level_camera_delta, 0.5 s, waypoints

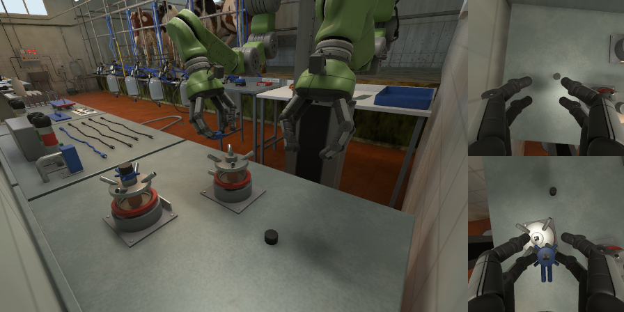R -48 186 537, 27 91 -31, -75 0 -66, 49, tips 18 -32 146, 18 32 146, -18 22 145, -18 -22 145. L 131 166 362, -24 91 -33, -80 0 60, 46, tips 19 31 147, 18 -30 147, -18 -31 146, -18 31 146. Base. Camera 383, -2 44 90, 100 4 0

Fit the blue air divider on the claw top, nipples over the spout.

R541518491500476500501t500500500i500501500m500485494r500515494 L500501499500500500501i500500500m500500500r500500500 B500500500
